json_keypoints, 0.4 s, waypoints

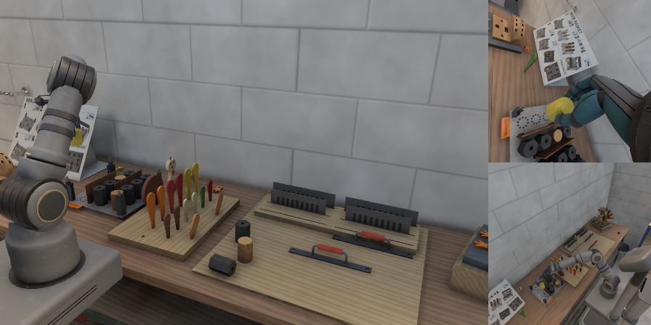R 484 340 262, 1 -1 -100, 77 64 0, 32, tips 12 16 105, 18 60 105, 3 60 105. Base. Camera -413 -676 657, 84 38 -38, 42 -91 1
{"arm": {"points": [483.3, 340.7, 381.8, 464.5, 323.1, 261.8, 504.4, 356.2, 261.9], "thumb": [12.5, 15.9, 104.5], "index": [18.1, 60.3, 105.3], "middle": [3.5, 60.2, 105.4]}, "base": [0.0, 0.0, 0.000]}

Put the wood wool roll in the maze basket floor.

{"arm": {"points": [487.0, 340.9, 255.9, 469.0, 329.0, 136.4, 497.7, 353.1, 135.6], "thumb": [13.8, 28.8, 101.6], "index": [17.6, 52.0, 103.6], "middle": [3.1, 54.7, 103.6]}, "base": [0.0, 0.1, 0.000]}
